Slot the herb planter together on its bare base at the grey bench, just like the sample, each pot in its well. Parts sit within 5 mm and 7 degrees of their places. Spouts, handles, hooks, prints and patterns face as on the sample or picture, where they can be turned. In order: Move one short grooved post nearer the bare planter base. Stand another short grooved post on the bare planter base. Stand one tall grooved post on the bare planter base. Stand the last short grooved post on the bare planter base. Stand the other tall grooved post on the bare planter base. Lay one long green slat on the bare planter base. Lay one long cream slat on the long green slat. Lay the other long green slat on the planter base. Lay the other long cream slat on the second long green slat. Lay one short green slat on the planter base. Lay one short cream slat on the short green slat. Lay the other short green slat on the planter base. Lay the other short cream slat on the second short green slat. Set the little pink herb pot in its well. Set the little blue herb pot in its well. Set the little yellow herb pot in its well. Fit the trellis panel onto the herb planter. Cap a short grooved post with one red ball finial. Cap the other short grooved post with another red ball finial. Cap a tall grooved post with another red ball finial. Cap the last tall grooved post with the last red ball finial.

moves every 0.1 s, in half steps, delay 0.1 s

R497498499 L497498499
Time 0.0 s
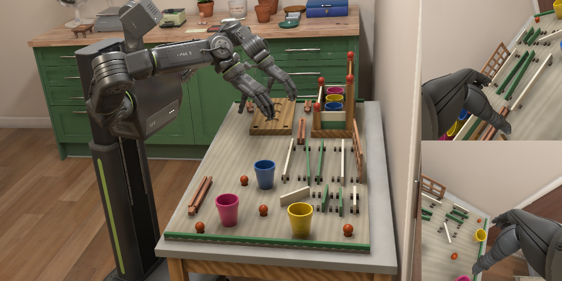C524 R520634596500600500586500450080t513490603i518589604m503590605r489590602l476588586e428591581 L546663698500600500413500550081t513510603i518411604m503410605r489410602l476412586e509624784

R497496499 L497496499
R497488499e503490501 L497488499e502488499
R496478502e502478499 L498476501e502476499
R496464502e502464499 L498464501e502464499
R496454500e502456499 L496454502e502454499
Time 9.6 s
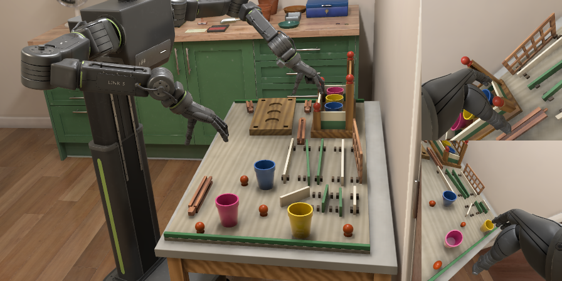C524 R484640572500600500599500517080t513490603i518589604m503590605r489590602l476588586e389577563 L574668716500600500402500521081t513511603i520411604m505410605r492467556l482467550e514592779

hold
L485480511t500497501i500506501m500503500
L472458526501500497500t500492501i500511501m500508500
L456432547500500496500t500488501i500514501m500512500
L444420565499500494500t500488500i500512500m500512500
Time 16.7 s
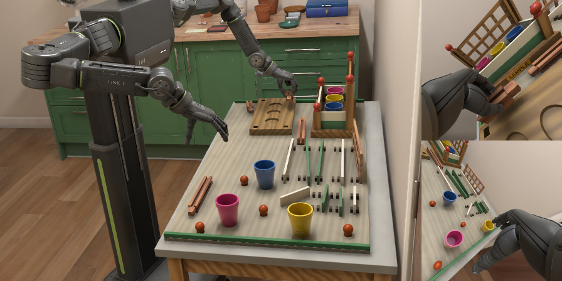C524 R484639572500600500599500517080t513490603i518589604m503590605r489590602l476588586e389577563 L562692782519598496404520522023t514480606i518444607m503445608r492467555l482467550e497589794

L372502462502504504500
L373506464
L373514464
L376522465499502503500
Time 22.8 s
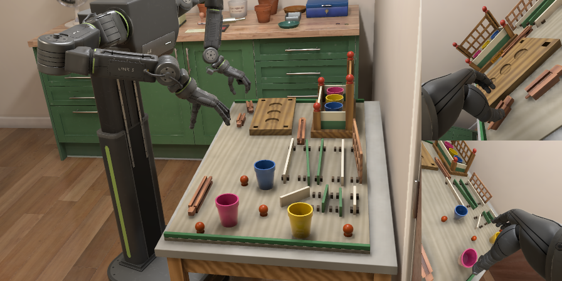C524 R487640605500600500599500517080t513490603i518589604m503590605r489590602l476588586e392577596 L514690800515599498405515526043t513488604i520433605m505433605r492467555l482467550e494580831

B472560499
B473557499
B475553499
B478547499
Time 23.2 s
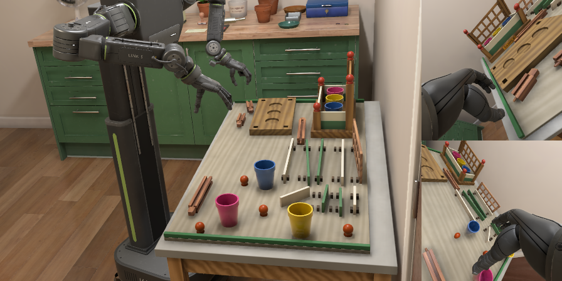C524 R488639629500600500599500517080t513490603i518589604m503590605r489590602l476588586e394577617 L516690824515599498405515526043t513488604i520433605m505433605r492467555l482467550e496580852

B482539500
B486529500
B491519500
B496509500
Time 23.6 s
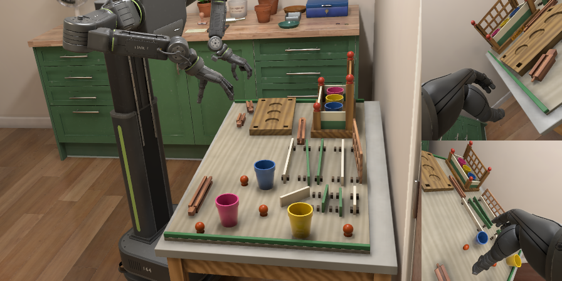C524 R490639647500600500599500516080t513490603i518589604m503590605r489590602l476588586e395577638 L518690842515599498405515527043t513488604i520433605m505433605r492467555l482467550e498580873

hold
hold
hold
hold
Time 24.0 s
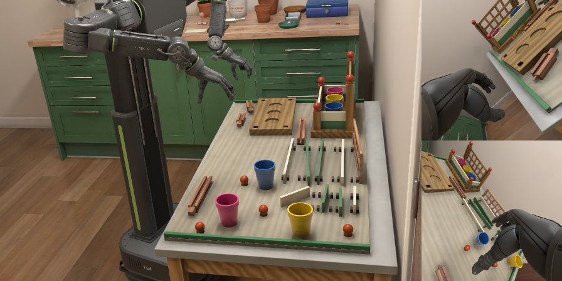C524 R490640646500600500599500516080t513490603i518589604m503590605r489590602l476588586e395577638 L518690842515599498405515527043t513488604i520433605m505433605r492467555l482467550e498580873

hold
hold
hold
hold
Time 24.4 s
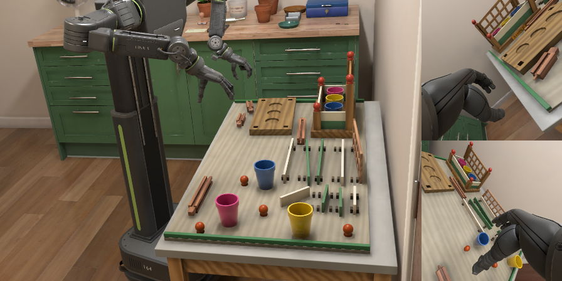C524 R490639647500600500599500516080t513490603i518589604m503590605r489590602l476588586e395577638 L518690842515599498405515526043t513488604i520433605m505433605r492467555l482467550e498580873

L498500496502508499500
L498502492505518497500
L499502487508530498500
L500504485512538497500
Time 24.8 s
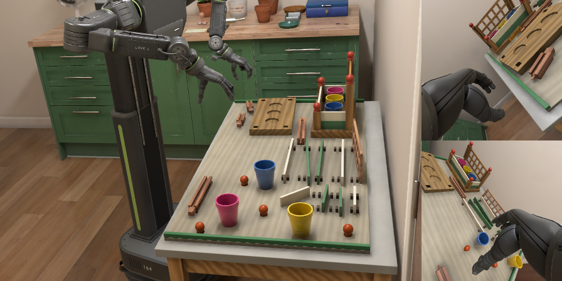C524 R490640647500600500599500516080t513490603i518589604m503590605r489590602l476588586e395577638 L518690841516599499408515536043t513488604i520433605m505433605r492467555l482467550e499581873

L499504483512542497500
L498506481514544496500
L500504480511544495500
L498506481511544495500
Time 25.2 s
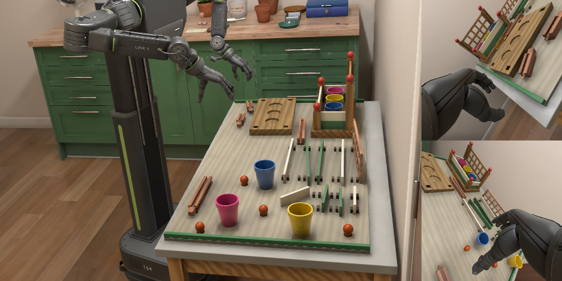C524 R490640647500600500599500516080t513490603i518589604m503590605r489590602l476588586e396577638 L518691838518598502419513557043t513488604i520433605m505433605r492467555l482467550e499580873

L499504483510544493500
L498506481512544492500
L500504480511544490500
L500506480509546491500
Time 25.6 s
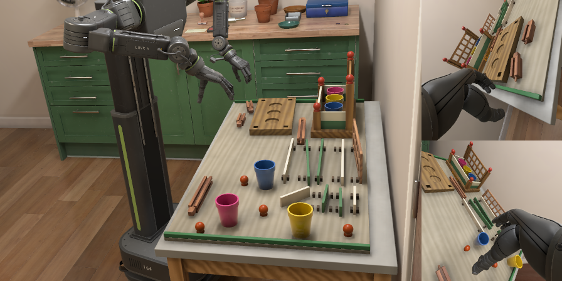C524 R490640647500600500599500516080t513490603i518589604m503590605r489590602l476588586e395577638 L518692834524597504441511580043t513488604i520433605m505433605r492467555l482467550e499581873

L501506482508544490500
L499506483508544490500
L499504483506544489500
L499504483506544489500
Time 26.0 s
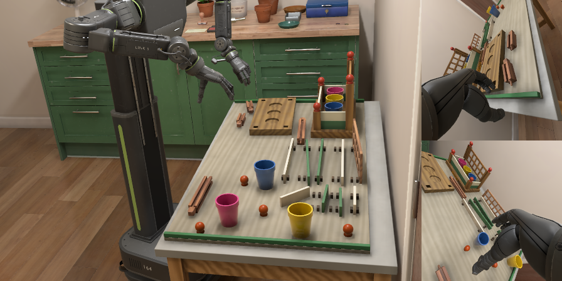C524 R490640647500600500599500516080t513490603i518589604m503590605r489590602l476588586e395577638 L519693831530595502463510592043t513488604i520433605m505433605r492467555l482467550e500582872

L498506481506544489500
L498506481506544489500
L499506483503546488500
L499506483503546488500
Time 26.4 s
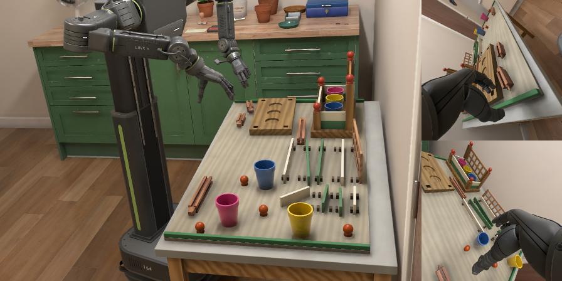C524 R490640647500600500599500516080t513490603i518589604m503590605r489590602l476588586e395577638 L519694828536593496490509599043t513488604i520433605m505433605r492467555l482467550e501583872

L500506485502544486500
L499506483500544487500
L500504485500544487500
L499506483499544487500
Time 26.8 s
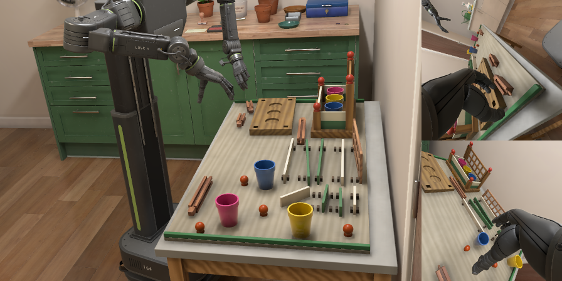C524 R490640647500600500599500516080t513490603i518589604m503590605r489590602l476588586e395577638 L519695824542589484522507597043t513488604i520433605m505433605r492467555l482467550e502585871

L500506485499544487500
L500506485497544488500
L500506485497544488500
L499506483496544486500
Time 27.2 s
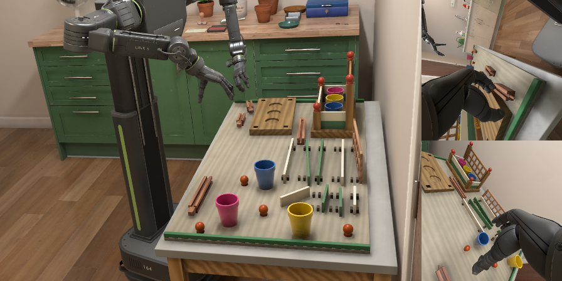C524 R490640647500600500599500516080t513490603i518589604m503590605r489590602l476588586e395577638 L519697820542586471548506587043t513488604i520433605m505433605r492467555l482467550e504588870

L500506485496546486500
L501506484494546487500
L501506484493544490500
L502506486491544491500
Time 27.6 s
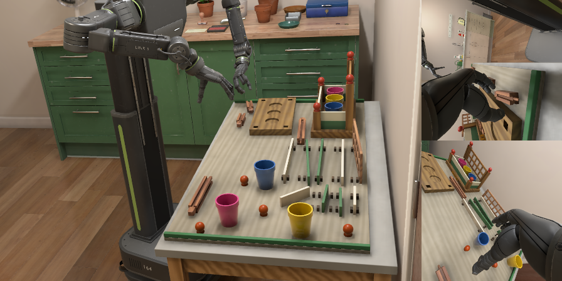C524 R490640647500600500599500516080t513490603i518589604m503590605r489590602l476588586e395577638 L520697818539582458568504573043t513488604i520433605m505433605r492467555l482467550e505591869

L501506484491544491500
L501506484491544491500
L501506484491544491500
L504506485490544492500
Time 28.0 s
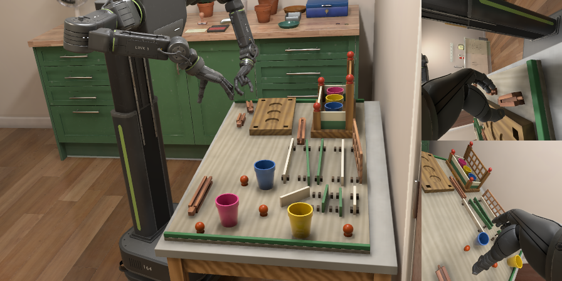C524 R490640647500600500599500516080t513490603i518589604m503590605r489590602l476588586e395577638 L520699814531577444586503551043t513488604i520433605m505433605r492467555l482467550e507595867

L504506485490544492500
L503506483488544492500e525528473
L505506482489544494500
L505506482489544494500
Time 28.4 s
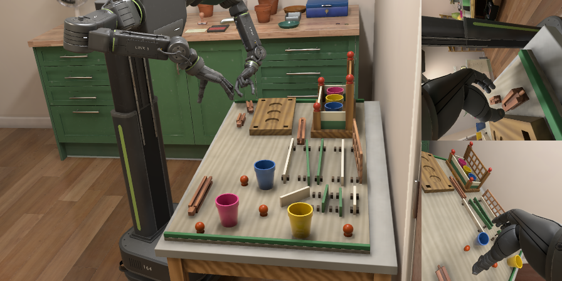C524 R490639647500600500599500516080t513490603i518589604m503590605r489590602l476588586e395577638 L521700810515571431597501522043t513488604i520433605m505433605r492467555l482467550e511601862

L504504485489536496500
L501504488492528497500
hold
hold
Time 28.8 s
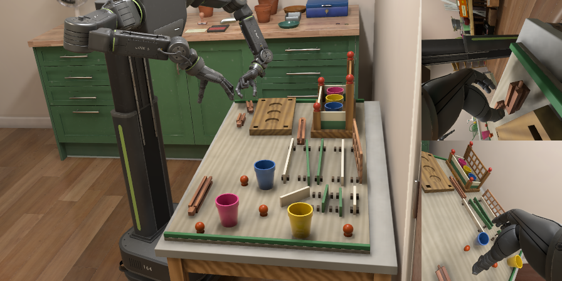C524 R490640647500600500599500516080t513490603i518589604m503590605r489590602l476588586e395577638 L521700808503567426600500504043t513488604i520433605m505433605r492467555l482467550e514604859

L498498501500502500500
hold
hold
L501514502
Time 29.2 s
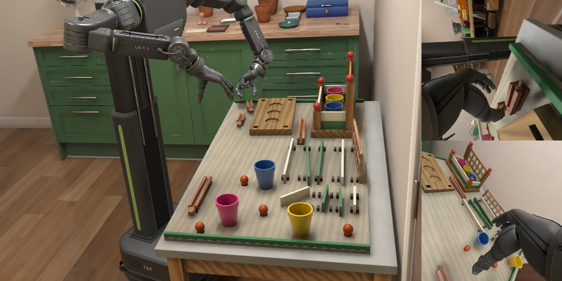C524 R490640647500600500599500516080t513490603i518589604m503590605r489590602l476588586e395577638 L521700808502567426600500503043t513488604i520433605m505433605r492467555l482467550e514604858

L503528501
L502542504
L501544502
L501540502
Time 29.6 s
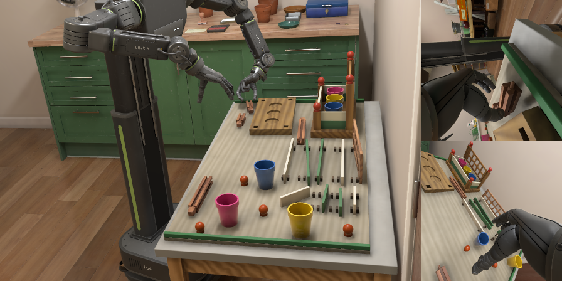C524 R490640647500600500599500516080t513490603i518589604m503590605r489590602l476588586e395577638 L521706808502567425600500503043t513488604i520433605m505433605r492467555l482467550e515608856

L498532501
L498518501
hold
hold
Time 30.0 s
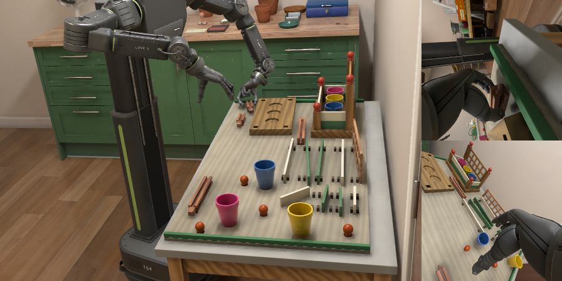C524 R490640647500600500599500516080t513490603i518589604m503590605r489590602l476588586e395577638 L522711808502567426600500503043t513488604i520433605m505433605r492467555l482467550e515613852

hold
Lt501488501i498508501m498510501
Lt501487500i499507501m498508501
Li499507501m499509501
Lt501494500i500509500m500510499
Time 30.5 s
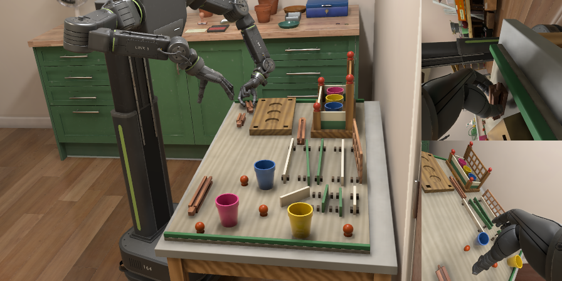C524 R490640647500600500599500516080t513490603i518589604m503590605r489590602l476588586e395577638 L521711808502567426600500503027t514479605i518439606m503440606r492467555l482467550e515613852

Lt501493500i499509500m500510499
Lt501489498i499509499m500511498
Lt501484497i499511498m500512497
Lt501481495i500511498m501513495
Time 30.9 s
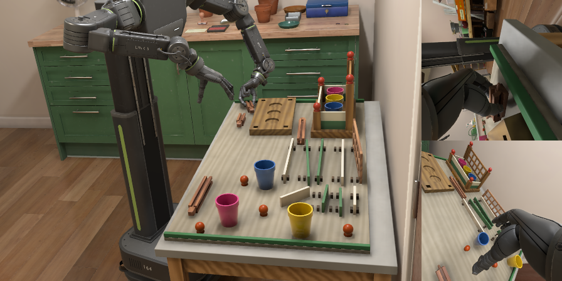C524 R490640647500600500599500516080t513490603i518589604m503590605r489590602l476588586e395577638 L521711808502567426600500503023t514480606i518444607m503445607r492467555l482467550e515613852

Lt500480495
Lt499480494
hold
hold
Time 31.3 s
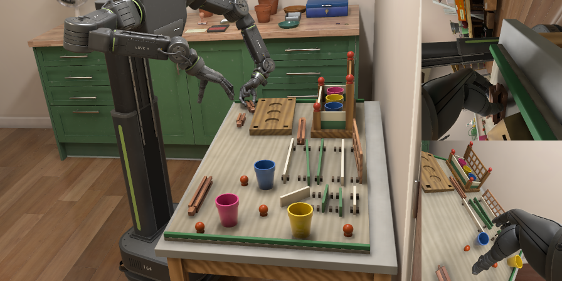C524 R490640647500600500599500516080t513490603i518589604m503590605r489590602l476588586e395577638 L521711808502567426600500503020t515479606i518445607m503446607r492467555l482467550e515613852

L498490501
L498478501
L498460501
L498448501
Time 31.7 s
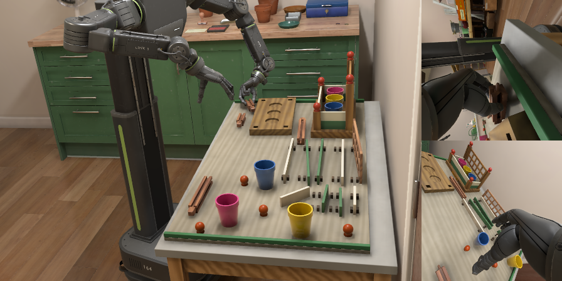C524 R490640647500600500599500516080t513490603i518589604m503590605r489590602l476588586e395577638 L521709808502567426600500503020t515479605i518445607m503446607r492467555l482467550e515612853

L497448499
L497458499
L499474498
L498488501
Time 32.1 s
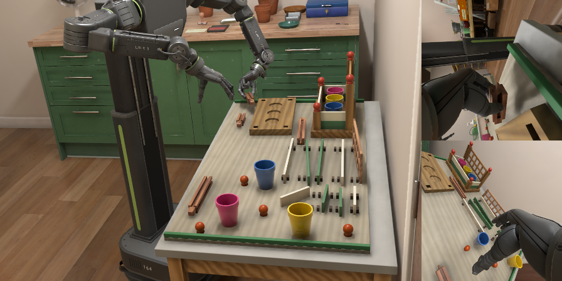C524 R490640647500600500599500516080t513490603i518589604m503590605r489590602l476588586e395577638 L521700808502567426600500503020t515479605i518445607m503446607r492467555l482467550e514605858

hold
L498498501
hold
L498496501502500499500
L498488496506496499500
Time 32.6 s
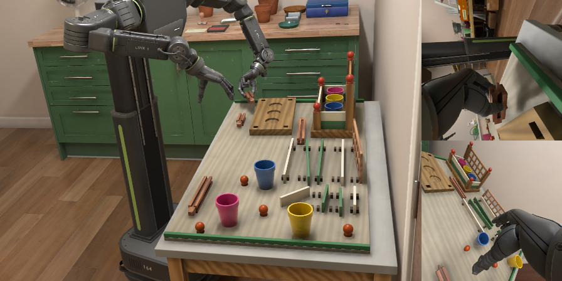C524 R490640647500600500599500516080t513490603i518589604m503590605r489590602l476588586e395577638 L521700808502567426600500503020t515479605i518445607m503446607r492467555l482467550e514604858

L498478490512490501500
L498466481520482504500
L499456474528476507500
L497452466530472508500
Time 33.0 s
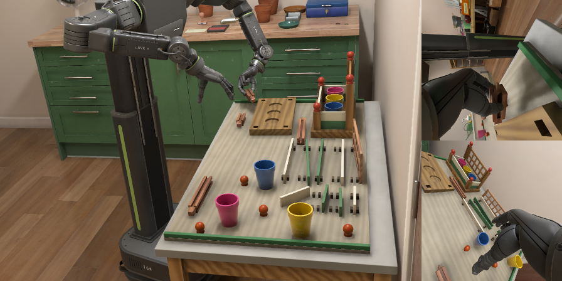C524 R490640647500600500599500516080t513490603i518589604m503590605r489590602l476588586e395577638 L522695806507575434599501512020t515479605i518445607m503446607r492467555l482467550e513598862

L499452461530472508500
L499456454529470511500
L501460451530470513500
L502464446531470514500
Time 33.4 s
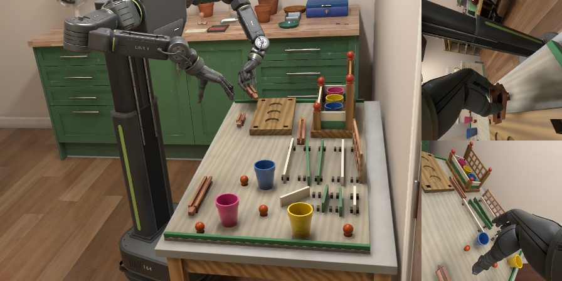C524 R490640647500600500599500516080t513490603i518589604m503590605r489590602l476588586e395577638 L522687799512587452595503530020t515479605i518445607m503446607r492467555l482467550e511593864

L503470444529472515500
L502474442527472516500
L502478442528472518500
L502480442527470520500
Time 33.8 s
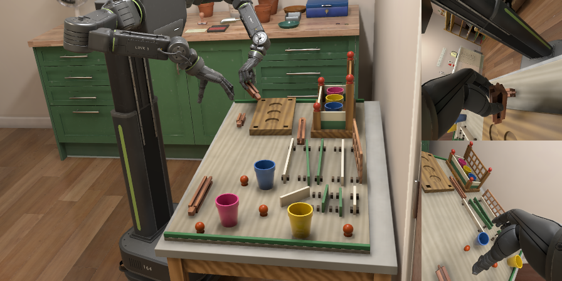C524 R490640647500600500599500516080t513490603i518589604m503590605r489590602l476588586e395577638 L523683789511595471588505547020t515479605i518445607m503446607r492467555l482467550e515594861

L504484441525470521500
L505486438525470521500
L505488438524470522500e541514450
L503490439523472525500
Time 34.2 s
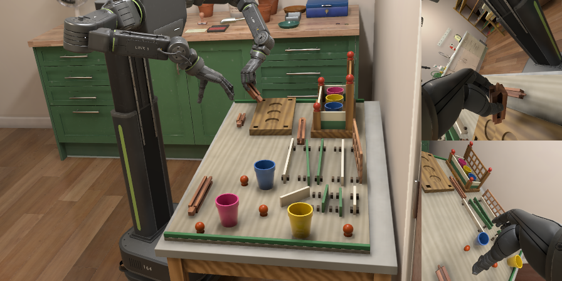C524 R490640647500600500599500516080t513490603i518589604m503590605r489590602l476588586e395577638 L523681780503599486579507561020t515479605i518445607m503446607r492467555l482467550e519597856

L504492441523472525500
L504496441521472526500
L505498440519470527500
L505498440517470527500
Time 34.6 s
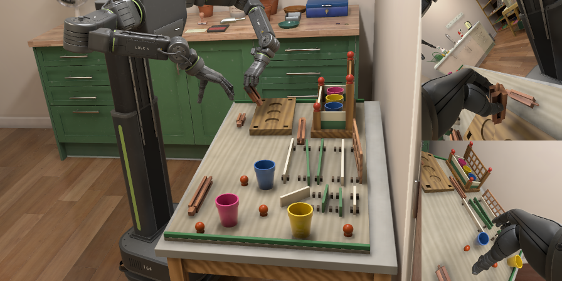C524 R490640647500600500599500516080t513490603i518589604m503590605r489590602l476588586e395577638 L524680769488599499566509575020t515479605i518445607m503446607r492467555l482467550e526599846

L505500440517470527500
L505502440515472528500
L506506442513472529500
L507508444512472530500
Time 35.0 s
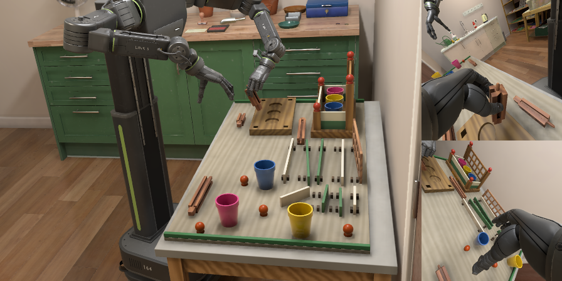C524 R490640647500600500599500516080t513490603i518589604m503590605r489590602l476588586e395577638 L524680757468595506547510588020t515479605i518445607m503446607r492467555l482467550e531604834

L505510445510470531500
L505512445508470532500
L506516446508470532500
L505520449506472532500
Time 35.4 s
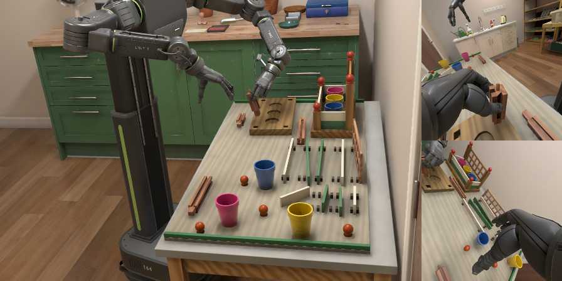C524 R490640647500600500599500516080t513490603i518589604m503590605r489590602l476588586e395577638 L525682748451587505531512594020t515479605i518445607m503446607r492467555l482467550e533608827

L505522454505472531500
L502520462503478525500
L501516473502482519500
L500508485
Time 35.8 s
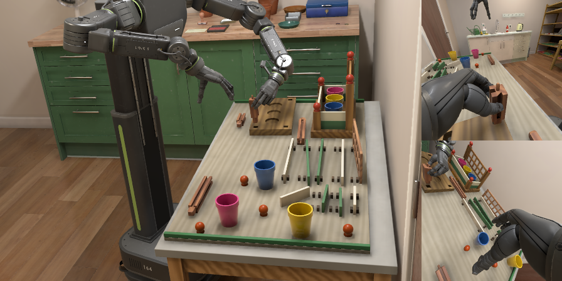C524 R490640647500600500599500516080t513490603i518589604m503590605r489590602l476588586e395577638 L525686739435576498512513598020t515479605i518445607m503446607r492467555l482467550e532616818

hold
L500500500
hold
hold
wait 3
